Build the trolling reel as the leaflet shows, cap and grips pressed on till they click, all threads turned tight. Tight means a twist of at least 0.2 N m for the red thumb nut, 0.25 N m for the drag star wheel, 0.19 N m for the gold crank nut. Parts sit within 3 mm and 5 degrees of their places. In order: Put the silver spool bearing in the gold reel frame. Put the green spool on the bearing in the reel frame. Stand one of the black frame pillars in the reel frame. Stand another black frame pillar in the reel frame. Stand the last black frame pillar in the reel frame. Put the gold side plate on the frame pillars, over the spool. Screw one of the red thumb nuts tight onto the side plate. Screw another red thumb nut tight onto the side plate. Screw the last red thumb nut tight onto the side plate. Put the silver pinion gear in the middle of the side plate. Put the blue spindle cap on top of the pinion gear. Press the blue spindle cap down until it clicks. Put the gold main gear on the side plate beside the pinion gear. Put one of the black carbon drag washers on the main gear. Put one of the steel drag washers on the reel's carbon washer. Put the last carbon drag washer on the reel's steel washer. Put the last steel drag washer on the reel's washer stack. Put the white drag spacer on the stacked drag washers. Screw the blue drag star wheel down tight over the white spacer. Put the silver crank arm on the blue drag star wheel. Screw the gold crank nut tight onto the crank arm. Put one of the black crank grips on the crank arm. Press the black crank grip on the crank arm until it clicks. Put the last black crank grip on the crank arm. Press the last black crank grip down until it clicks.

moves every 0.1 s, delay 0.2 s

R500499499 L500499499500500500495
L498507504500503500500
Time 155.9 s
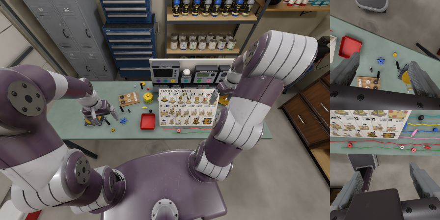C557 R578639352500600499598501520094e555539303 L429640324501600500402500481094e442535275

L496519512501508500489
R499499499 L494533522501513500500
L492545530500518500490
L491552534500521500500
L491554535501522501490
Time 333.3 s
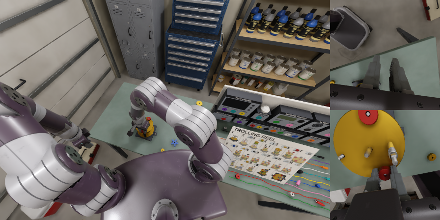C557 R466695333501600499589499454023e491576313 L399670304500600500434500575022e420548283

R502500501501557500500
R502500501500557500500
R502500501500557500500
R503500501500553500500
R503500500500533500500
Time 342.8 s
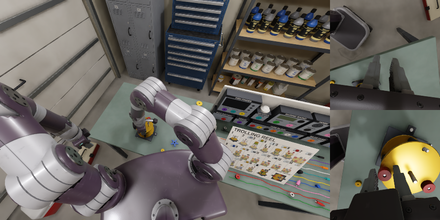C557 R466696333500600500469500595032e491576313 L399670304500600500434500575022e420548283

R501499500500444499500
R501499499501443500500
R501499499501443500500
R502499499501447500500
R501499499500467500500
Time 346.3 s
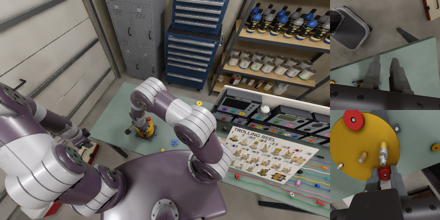C557 R466696333500600499577499436023e491577314 L399670304500600500434500575022e420548283

R502500501500557500500
R502500501500556500500
R502500501500556500500
R502500501500544500490
R502500500500522500500
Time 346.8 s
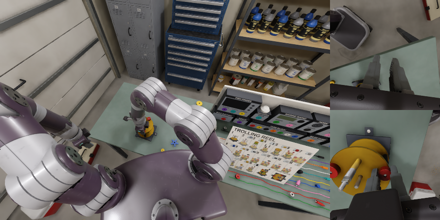C557 R466696333500600500483500402023e491577313 L399670304500600500434500575022e420548283

hold
hold
hold
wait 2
R502500500500476500510
R502500500500452500509
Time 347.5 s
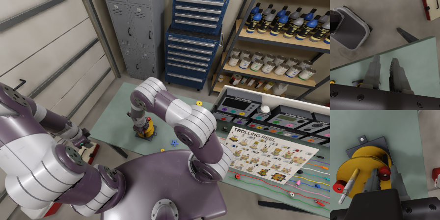C557 R466696333500600500454500411023e491577313 L399670304500600500434500575022e420548283

R502499500500443500500
R502499499501442500500
R501499499501442500500
R501499499500443500500
R501499499500443500500
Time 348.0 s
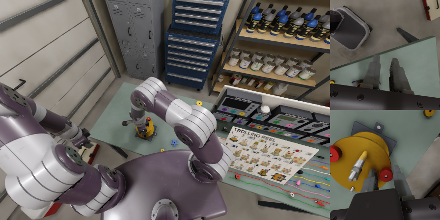C557 R466696333500600500540500408032e491577313 L399670304500600500434500575022e420548283

R501499500500443500500
R501499500501443500500
R501499499501443500500
R501499499500442499500
R501499499500443499500
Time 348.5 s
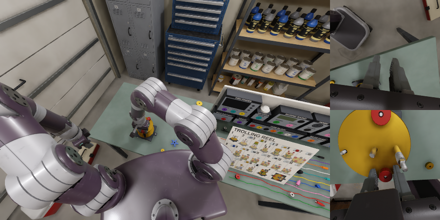C557 R466696333500600500600500490032e491577313 L399670304500600500434500575022e420548283

R501500499500443500500
R502500499501443500500
R502499500501443500500
R501499499500442500500
R501499499500442500500
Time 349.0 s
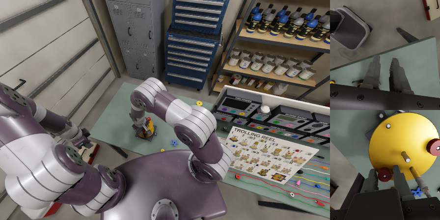C557 R467696333500600500556500583032e491577313 L399670304500600500434500575022e420548283

R501499500501443500500
R501499500501443500500
R501499499501443499500
R501499499501443499500
R501499499500446500500
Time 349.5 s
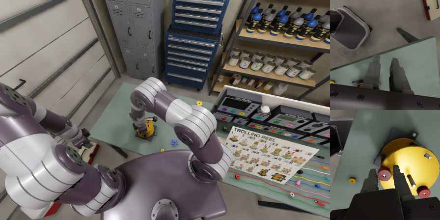C557 R466696333500600500454500589032e491577313 L399670304500600500434500575022e420548283

R501500499500466500500
hold
hold
hold
R502499499500500500483
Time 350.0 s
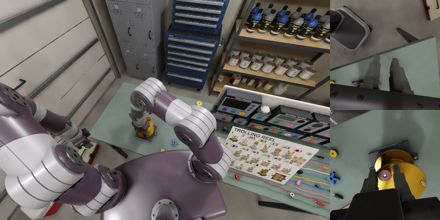C557 R466696333500600500411500546032e491577313 L399670304500600500434500575022e420548283

hold
R501499500
hold
R501499500500512501500
R501499500500533501500
R501499500500549501500
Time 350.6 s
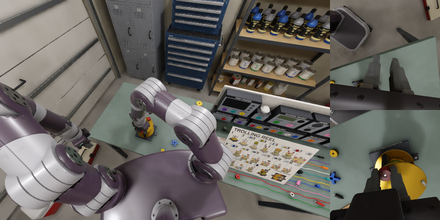C557 R466696333500600500411500546023e491577313 L399670304500600500434500575022e420548283

R501498500500553501500
R501498500500554501500
R501498500500554500500
R500498500500554501500
R500498501500553501500
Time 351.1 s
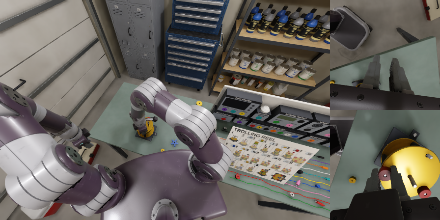C557 R467696333500600500473500596023e491577313 L399670304500600500434500575022e420548283

R500498501500554501500
R500498501500554501500
R501498501500554501500
R501498501500553501500
R501498501500553501500
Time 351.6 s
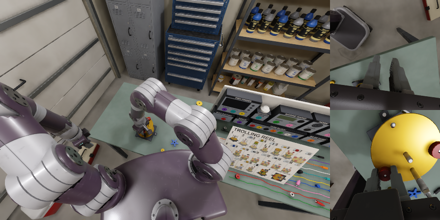C557 R467697333501600500567499574023e491577313 L399670304500600500434500575022e420548283

R501498501500554501500
R501498502500554501500
R501498502500554501500
R501497502501554501500
R502497502501554501500
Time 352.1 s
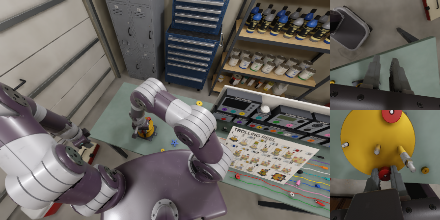C557 R467697333501600499599499484023e491577313 L399670304500600500434500575022e420548283

R502497501501542501500
R502497501501522500500
R501497500500507500500
hold
hold
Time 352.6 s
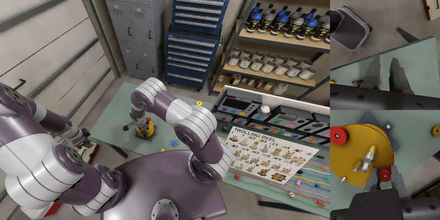C557 R467697333500600500560500420025e491577313 L399670304500600500434500575022e420548283

hold
R501498500500500500510
R501498500500500500508
hold
hold
R502492499
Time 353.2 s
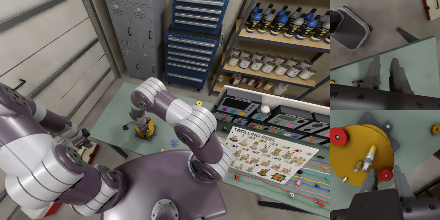C557 R466696333500600499559499419032e491577313 L399670304500600500434500575022e420549283

R501478499
R505463501
R513452503500499500500
R527453506500496500500
R545466511500493499500
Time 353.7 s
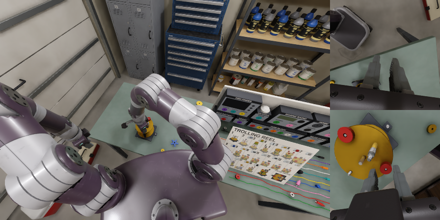C557 R467688333500600499559500419032e494570311 L399670304500600500434500575022e420548283

R557480514500491499503
R562488515500490499500
R563490513500489499500
R564491510500489499500
R564491506500489499500
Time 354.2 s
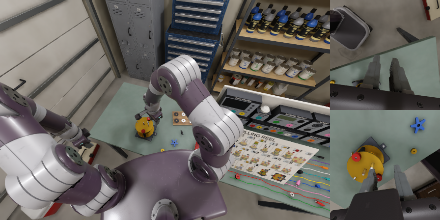C557 R490671339499600500569500427035e512555310 L399670304500600500434500575022e420549283

R565490502500489498500
R565490499500488498503
R565490496500488498500
R564490493500488498500
R563490488500487498500
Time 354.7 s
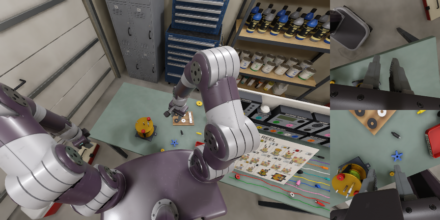C557 R523666342499600499582501443039e532548309 L399670304500600500434500575022e419549283

R562490483500487498500
R561489478500487498500
R560489474500487498503
R558490471499488498500
R556490468499488498500
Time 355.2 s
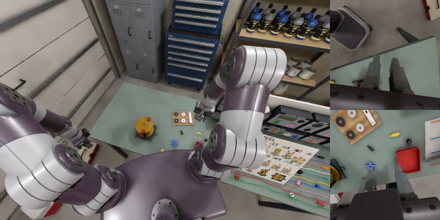C557 R558660334499600500594501466038e550543298 L399670304500600500434500575022e419549283

R553489464499487498500
R548497461499488498500
R543511459499489498500
R537527460499490498500
R531538463499491499500
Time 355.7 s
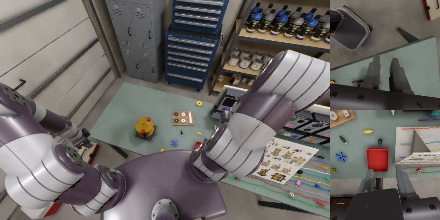C557 R583656318499600501599501486041e557541289 L399670304500600500434500575022e419549283

R527544463498492499500
R524546461498493498500
R523546460499493498500
R522544459499493499500
R521544459499493499500
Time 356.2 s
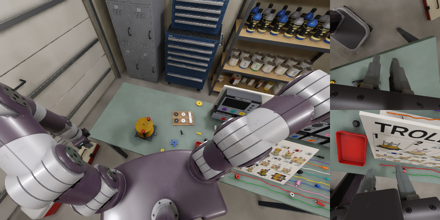C557 R599676298499600500600501502041e578553288 L399670304500600500434500575022e419549283

R521544459500493499500
R521544459500492499500
R522543460500492499500
R520539466500494499500
R514533476499496499500
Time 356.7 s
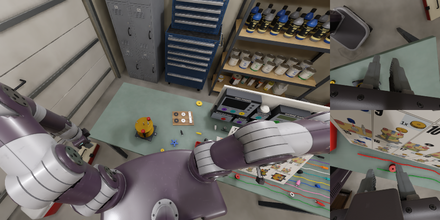C557 R609701277500600500599500516041e601574276 L399670304500600500434500575022e419549283

R508522486
R504509494
R501501499
hold
hold
